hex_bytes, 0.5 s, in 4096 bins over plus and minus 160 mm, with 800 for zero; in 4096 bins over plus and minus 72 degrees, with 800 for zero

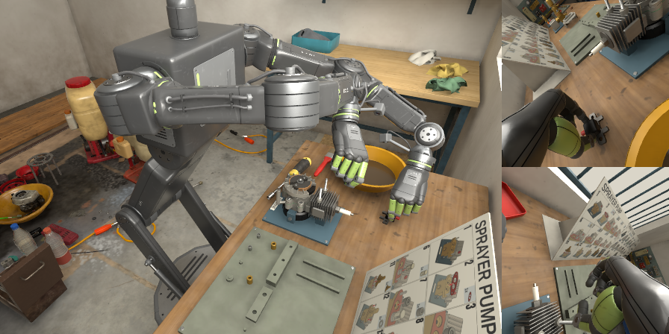R 202 484 584, -29 94 -18, 25 -10 -96, 12, tips 17 28 106, 17 66 108, 6 43 74, -10 40 66, -21 39 59. L 378 633 626, 0 100 -1, 57 1 82, 8, tips 15 -31 124, 15 -64 126, 6 -44 67, -9 -40 60, -21 -40 54. Base. Camera 1476, -1 60 80, 100 2 0

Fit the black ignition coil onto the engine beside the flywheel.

800800800800800800DDA8008008008008008008008008008008008008008008007FC800727800800800FFF8008008008008008008017FF7D57F47F37EA7F47F87DF800800800
